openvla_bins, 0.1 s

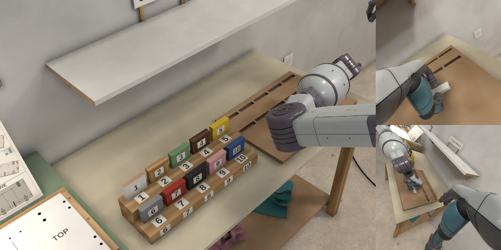R 787 -419 1572, 6 76 64, -99 -4 14, 119, tips 21 -14 152, 30 130 154, 6 130 155. L 507 -93 1654, 7 76 64, 67 44 -60, 5, tips 24 -39 133, 27 -75 135, 9 -54 83. Base. Camera 1824, -7 -76 -64

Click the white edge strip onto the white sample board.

128 128 128 128 128 128 255 128 128 128 128 128 128 128 128 128 128 128 128 128 128 128 0 128 128 128 128 128 128 128 128 127 128 128 128
